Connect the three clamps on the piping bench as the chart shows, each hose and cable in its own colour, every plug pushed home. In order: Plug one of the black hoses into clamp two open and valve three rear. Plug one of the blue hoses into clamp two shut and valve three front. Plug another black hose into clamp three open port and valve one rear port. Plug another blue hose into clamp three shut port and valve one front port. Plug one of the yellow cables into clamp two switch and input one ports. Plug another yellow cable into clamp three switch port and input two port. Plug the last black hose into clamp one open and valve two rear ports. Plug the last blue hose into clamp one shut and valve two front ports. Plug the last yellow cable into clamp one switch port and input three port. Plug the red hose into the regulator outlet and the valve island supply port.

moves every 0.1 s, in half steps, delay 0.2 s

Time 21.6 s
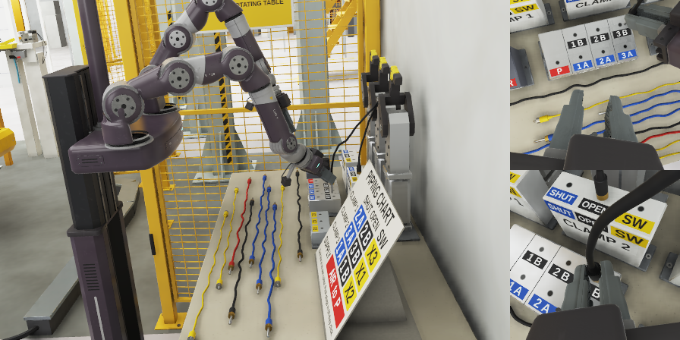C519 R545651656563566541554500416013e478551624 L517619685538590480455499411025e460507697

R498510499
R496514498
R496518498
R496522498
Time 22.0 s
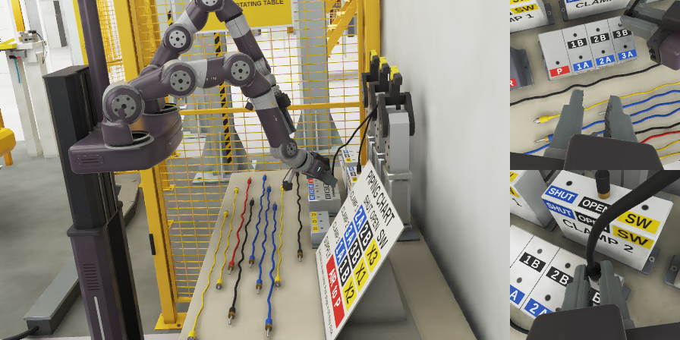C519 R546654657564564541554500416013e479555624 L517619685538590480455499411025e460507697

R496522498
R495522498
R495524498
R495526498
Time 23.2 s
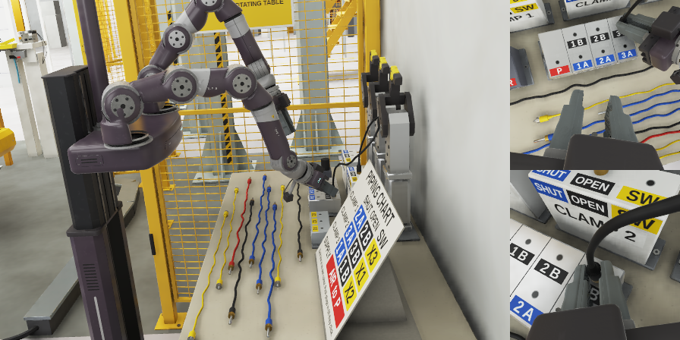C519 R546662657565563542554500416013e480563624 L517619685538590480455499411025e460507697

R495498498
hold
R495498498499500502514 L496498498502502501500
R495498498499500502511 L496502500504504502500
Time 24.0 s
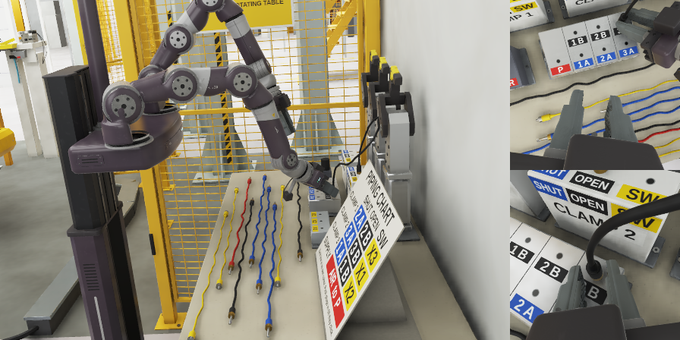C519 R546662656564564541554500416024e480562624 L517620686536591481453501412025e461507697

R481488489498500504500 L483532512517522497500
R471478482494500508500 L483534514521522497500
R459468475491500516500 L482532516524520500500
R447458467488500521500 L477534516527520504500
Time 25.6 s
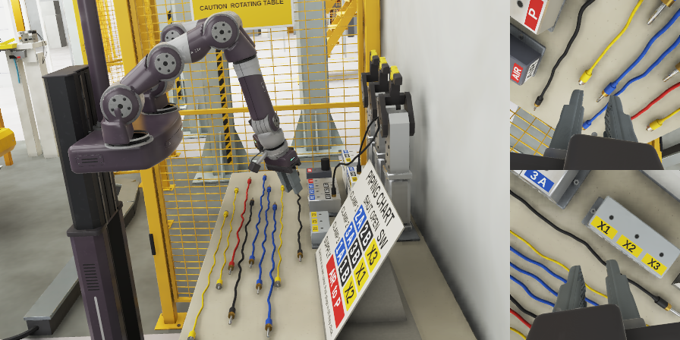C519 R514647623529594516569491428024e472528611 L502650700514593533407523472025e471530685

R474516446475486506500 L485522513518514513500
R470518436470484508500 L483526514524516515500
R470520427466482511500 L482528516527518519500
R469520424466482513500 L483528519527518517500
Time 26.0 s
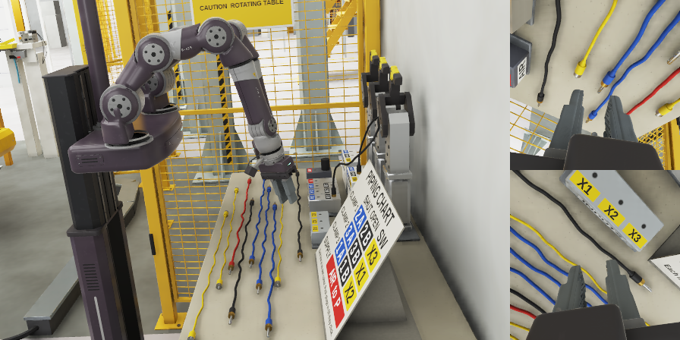C519 R509651611525597501576481438024e468531609 L499655702509589544402517486025e474537681

R470518425465482515500 L484526517526518514500
R470518425467480516500 L485522513521516512500
R468518426468480518500 L489516510515512507500
R466518425467482520500 L492510507509508504500
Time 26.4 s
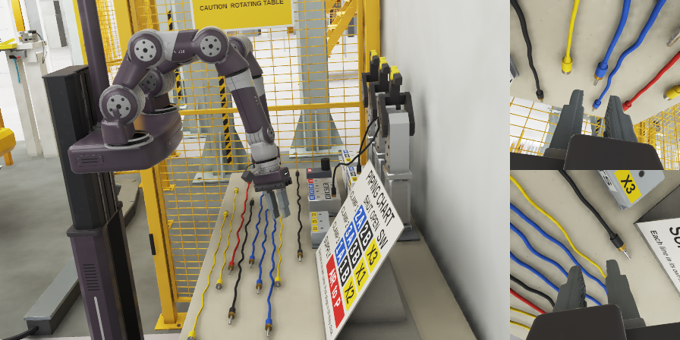C519 R503655595517596480586475455024e465536606 L496661706505579561400505501025e477549675

R468516426468484523500 L497504503504504502500
R468516426470486528500
R468516426470486528500
R467516428469486525500 L497500501
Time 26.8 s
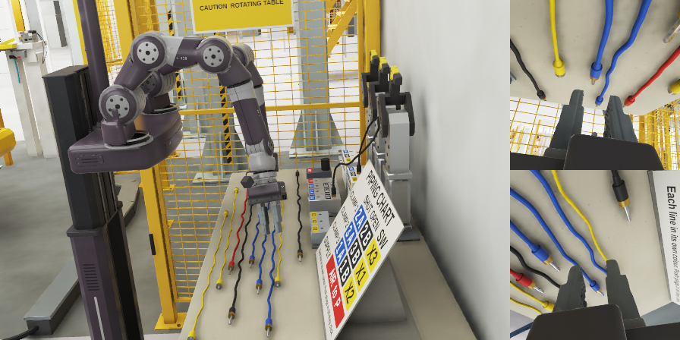C519 R496660578507591459594481473024e468542603 L494664707505574567400500508025e478554673

R471514434473486521500
R477510444477486516500
R482508459482490510500
R487504474487492505500
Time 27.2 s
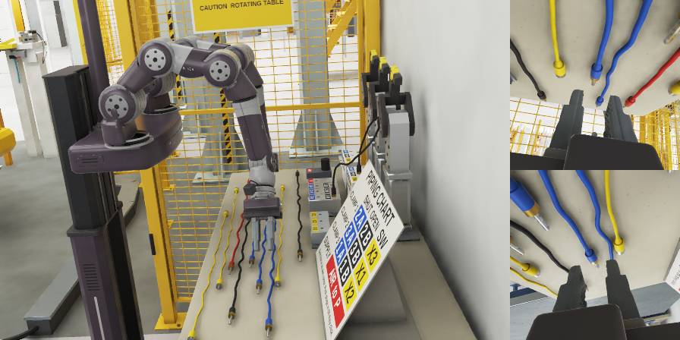C519 R489664563495581441599495485024e471551599 L494664707506574567400500508025e478554673

R493500486
Re479514503
Re478512505
Re482510505
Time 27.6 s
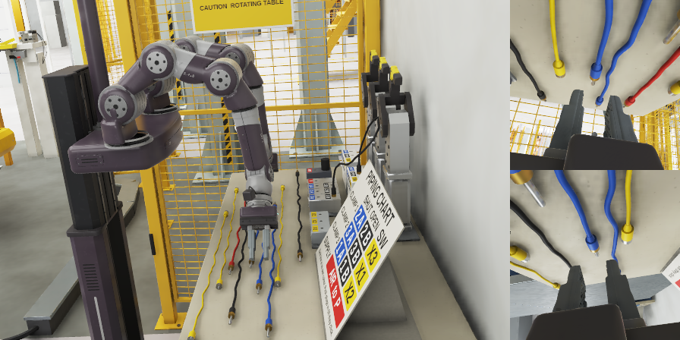C519 R487665556494575434600500492024e471555597 L494664707506574567400500508025e478554673

hold
hold
L499498502
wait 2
R496508494500498500497 L499508511500500500496
R496518485 L502520521
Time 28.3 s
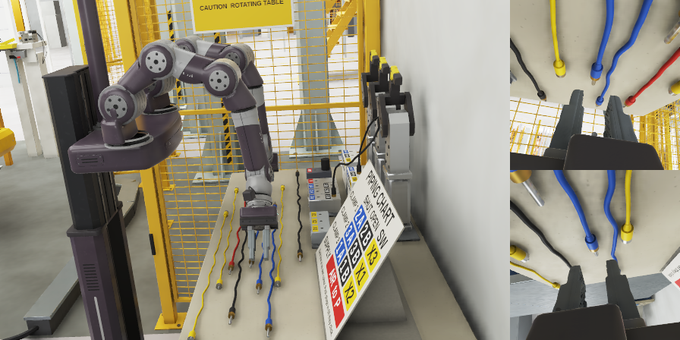C519 R487665556495575434600500492024e471556597 L494664707506574567400500508025e478554673

R494528475499496502500 L502534529500498500500
R494536469 L503540532
R496536476500496500500 L504536526500498500500
R496532485 L504528515
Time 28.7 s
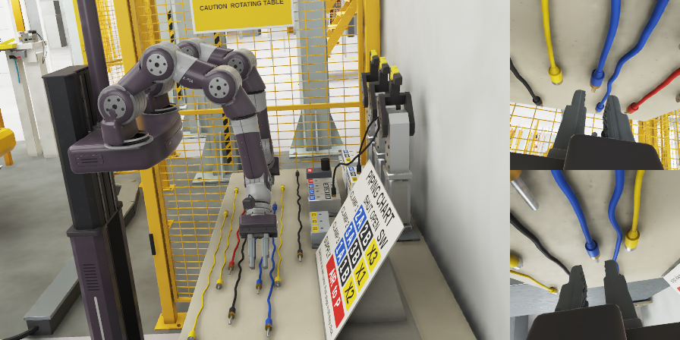C519 R486670551495574433600501494021e471560594 L495670713504574567400500507021e479558677

R495522491 L501520507
R497512497 L499512502
R498506499e486514502 L499506502
Re486508502
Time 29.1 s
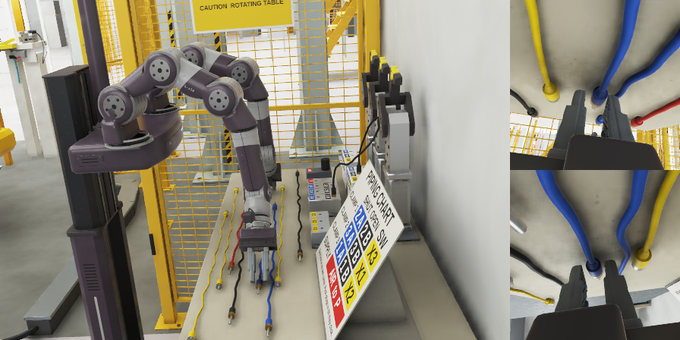C519 R486677548496574433600501495021e470567590 L496676715504574567400500506021e481565680

hold
hold
R499498502500500500478 L500500500500500500479
hold
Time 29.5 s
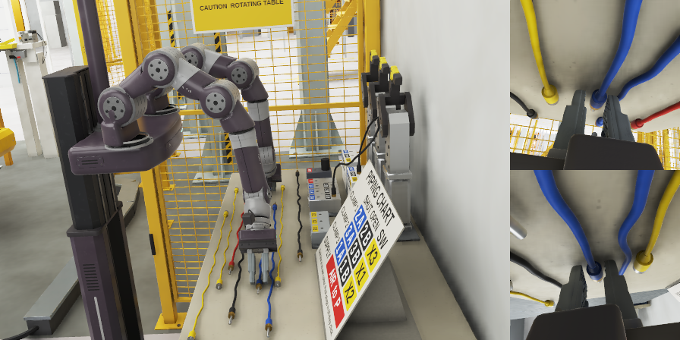C519 R486677548496574433600501495021e469568591 L496677716504574567400500506021e481566680

L498498499
hold
L497498501
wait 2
R497494501 L497494501
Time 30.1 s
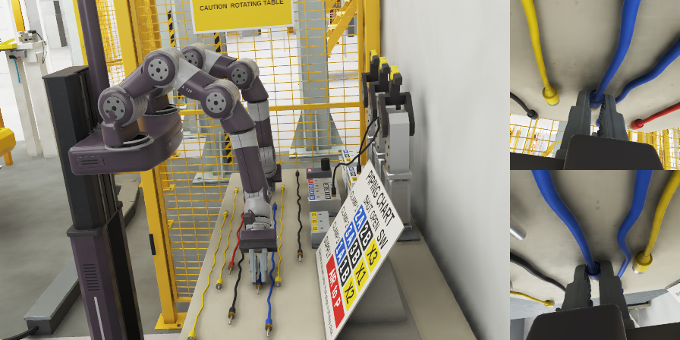C519 R486677548496574433600501495013e469568591 L496677715504574567400500506013e481566680

R497488501503502499500 L497488501496498498500
R499476502506504496500 L500476500494496495500
R499462502509508495500 L500462500492494494500
R502452505513510495500 L503452499486490492500
R506448511519512493500 L505448498483486490500
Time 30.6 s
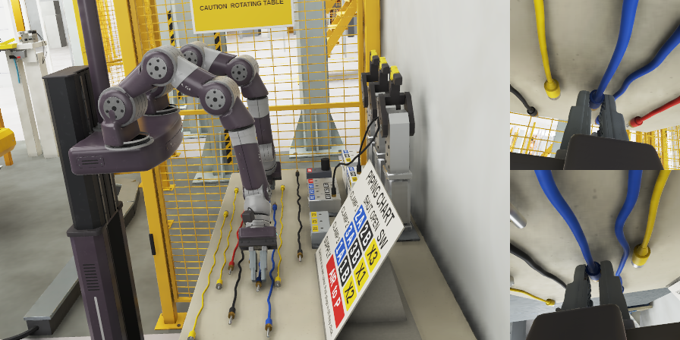C519 R486675548497576435600499494013e468565590 L496674715505576565400502505013e481562681

R508450521523514488500 L511450496479484488500
R511454529523514484500 L517450492474482484500
R514458533524512480500 L520452489473482481500
R515458535525514479500 L523454488473482481500
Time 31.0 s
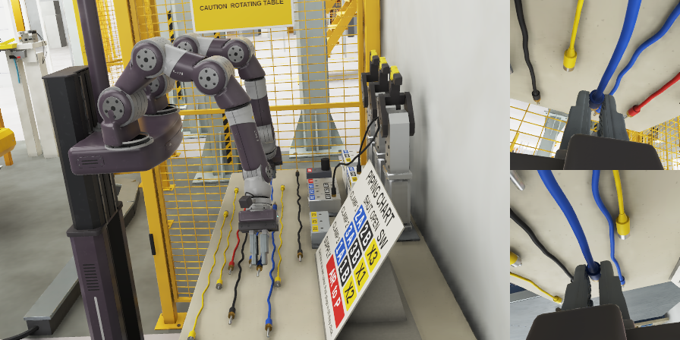C519 R487666550496583444599495487013e466551588 L498665715505582557400509497013e479548685

R515458535525514479500 L523454488473482481500
R516458533524516480500 L523454488473482481500
R516458536526518481500 L521454488473482481500
R516458536528516482500 L523452488476482480500
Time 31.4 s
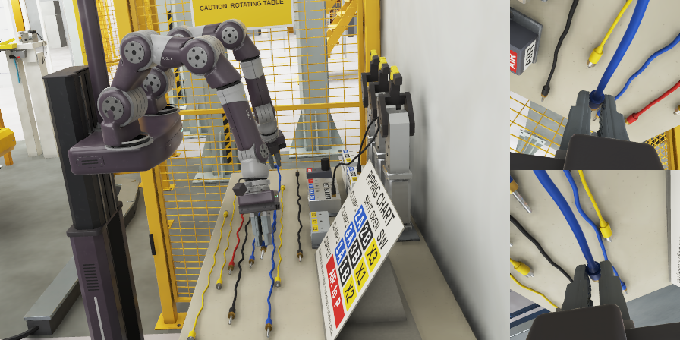C519 R491655558506592462595482474013e461538588 L504653712512592538405522478013e474535692

R518458537529516480500 L523452488476482480500
R519456535527518479500 L523452488473482481500
R518456537527520479500 L523452488472482480500
R517458539529520480500 L526452487472482480500
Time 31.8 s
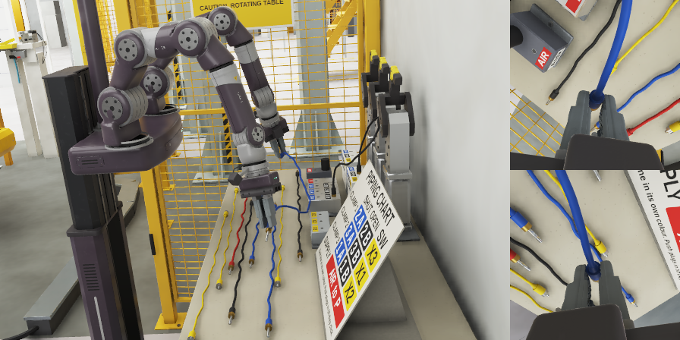C519 R495646566516596479587476458013e458527587 L509642709522595523413530461013e467525697

R518460541528518482500 L525456485473482483500
R519464544530518483500 L524458480472482485500
R518468548533518484500 L524460476471482487500
R516468551534518487500 L524460476470482489500
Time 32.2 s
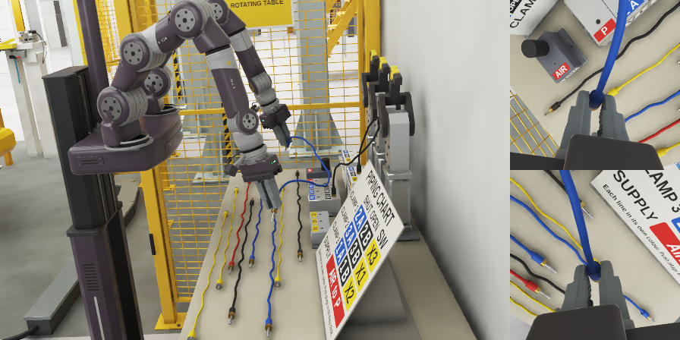C519 R500636574529596495576474441013e458516585 L515632706534594507424531443013e462517701

R515468553535518490500 L524460476471484487500
R517466554536518492500 L524462476472484485500
R521466551538514498500 L524460476472482485500
R522466552540510503500 L524458476473482483500
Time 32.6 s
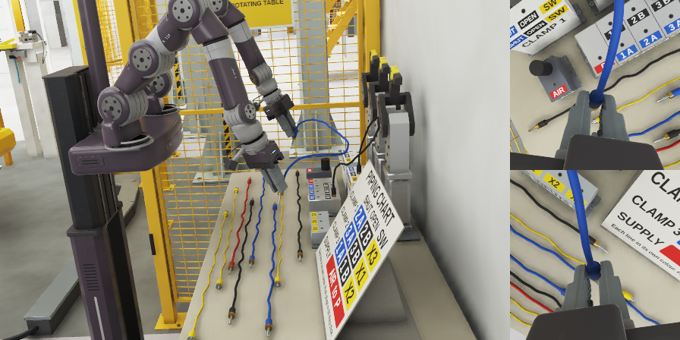C519 R504629585539591514564484425013e457512585 L521623701543590492436524427013e461511703

R521466549541506508500 L524460476474482484500
R522464548542504508500 L526460477473482483500
R521470551541504508500 L529468476474484484500
R520480557533506504500 L535478476478486486500
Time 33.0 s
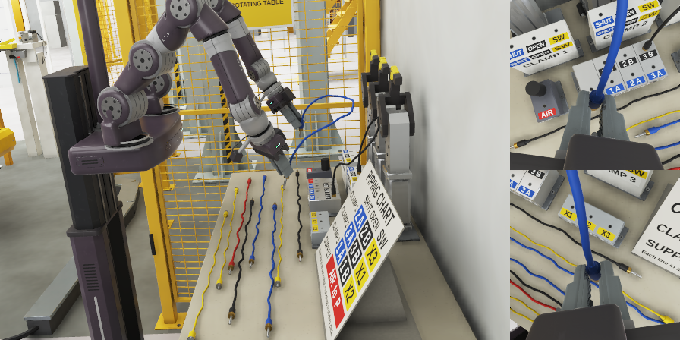C519 R509622595540586532558504419013e456511585 L526616696554582482448516416013e458509703

R518494567524506500500 L544502476483490488500
R515508577515506496500 L555526475486492492500
R514524585508504497500 L564546474492496494500
R513534592505502498500 L572558473497498497500
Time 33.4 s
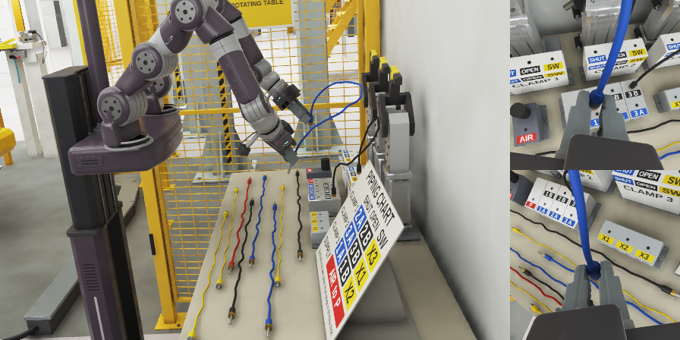C519 R513617607537576553554528421013e459513587 L534610690565572475460505409013e460511702

R512536594 L572564471499498497500
R510538593503502499500 L572564471
R507534585 L565558473499498497500
R505530577 L557552476
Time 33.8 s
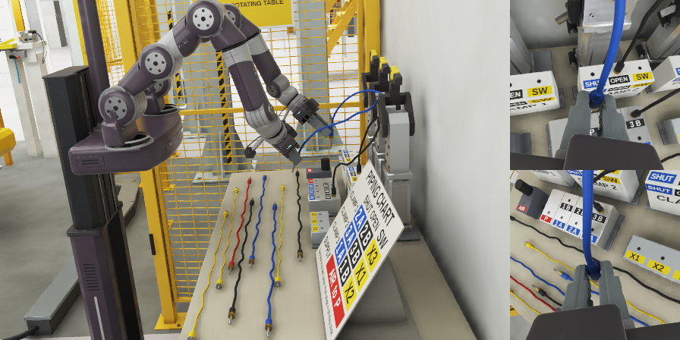C519 R517624628540573556553532421013e466519598 L551623683568568473463501407013e473526699

R504522559501502498500 L543538482
R502514538 L527526488499500497500
R500508520503500499500 L511512494
hold
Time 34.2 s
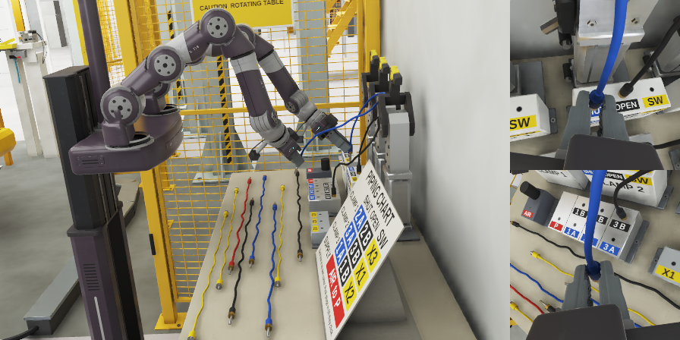C519 R520631645541572556551533421013e470525609 L565635678569567473464500407013e482541695

hold
hold
L498500499
L506506496
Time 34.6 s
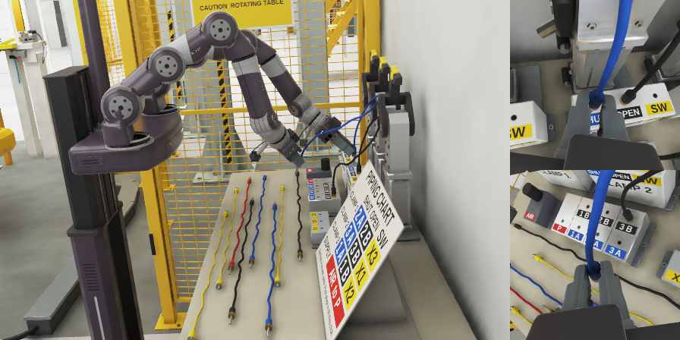C519 R520632648541571557552534421013e471526611 L567637677570566473463500407013e483544695

L512508492499500497500
L510508493498500495500
L501508498499500497500
L497508501
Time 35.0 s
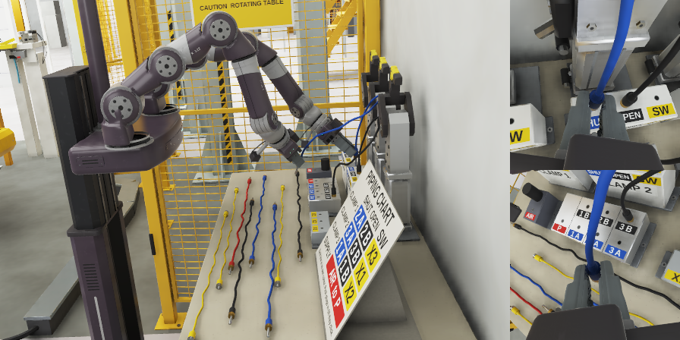C519 R520632647541571557552533421013e471526611 L568638676570566472463500407013e483546695

L496512500
L496518498
L498522499
L498522499
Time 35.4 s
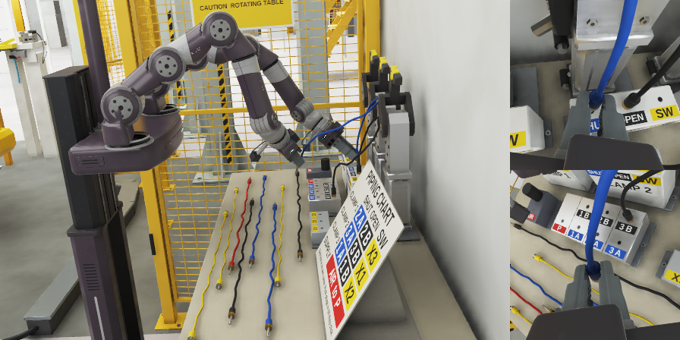C519 R520632647541571557552533421013e471526611 L569641676570565472463500407013e484549695

L496524500
L496524500
L496528500
L496530500
